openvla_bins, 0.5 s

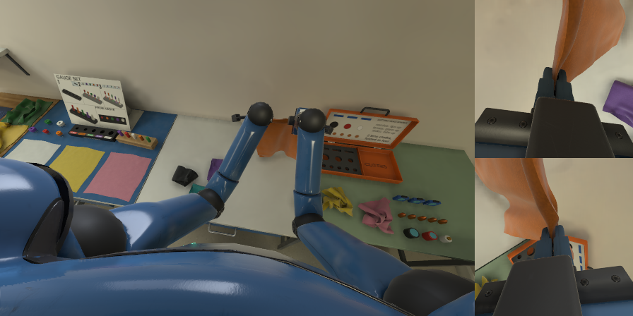R 244 -148 741, 12 -18 98, 13 -97 -20, 7. L 96 -170 755, 12 -18 98, -13 97 19, 7. Base. Head 10 58. Camera 1688, 0 -53 -85

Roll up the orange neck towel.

124 162 140 114 126 129 13 124 162 141 114 126 129 15 128 128 128 128 128
